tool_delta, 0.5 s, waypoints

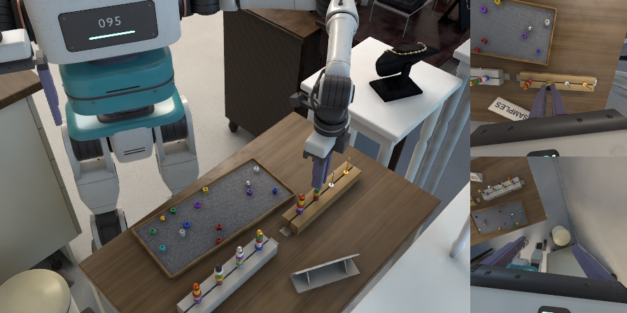R -378 582 644, 0 100 0, -95 0 -30, 128. L 194 869 769, 0 100 0, 54 0 84, 12. Camera 966, 0 72 70, 100 0 0

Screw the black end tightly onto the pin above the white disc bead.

R500500500 L501499501500500603515
